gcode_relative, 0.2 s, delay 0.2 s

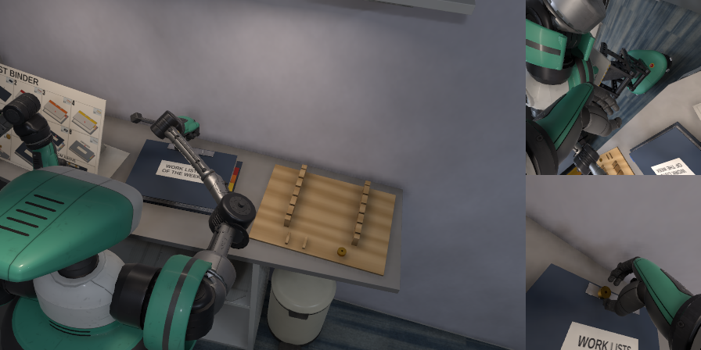R 659 31 915, 5 -1 -100, 100 -6 5, 33, tips 15 22 124, 24 70 125, 6 69 125, -10 41 66, -21 39 59. L 299 166 1099, 38 -43 -82, 91 2 41, 12, tips 15 -33 124, 21 -60 125, 4 -60 125, -12 -61 122, -27 -63 109. Base. Camera -310 -416 2050, 62 12 -77, 24 -97 5

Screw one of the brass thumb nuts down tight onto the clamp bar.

T1 G91 G1 X0.0 Y0.0 Z0.0 A0.0 B0.0 C0.0 S22.2
T1 M100 (thumb) 1.5 1.6 0.2
T2 G91 G1 X0.0 Y0.0 Z0.0 A0.0 B0.0 C0.0 S11.7
